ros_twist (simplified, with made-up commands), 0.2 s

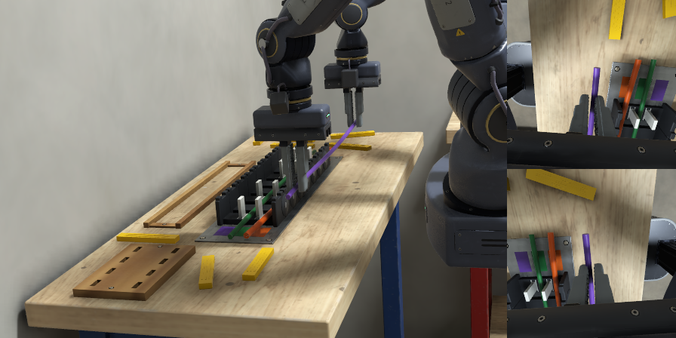R 348 -247 88, 0 0 -100, -100 -3 0, 7. L 356 217 87, 0 -1 -100, 100 -1 0, 7. Base. Camera 42 1360 421, 31 -92 -25, -95 -30 -8

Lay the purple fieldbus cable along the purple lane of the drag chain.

right_twist: {linear: {x: 0.299, y: 0.014, z: -0.004}, angular: {x: 0.02, y: -0.01, z: -0.07}}
right_gripper: {position: 0.000}
left_twist: {linear: {x: 0.290, y: 0.016, z: -0.002}, angular: {x: 0.00, y: 0.00, z: 0.00}}
left_gripper: {position: 0.000}
cmd_vel: {linear: {x: 0.000, y: 0.000}, angular: {z: 0.00}}
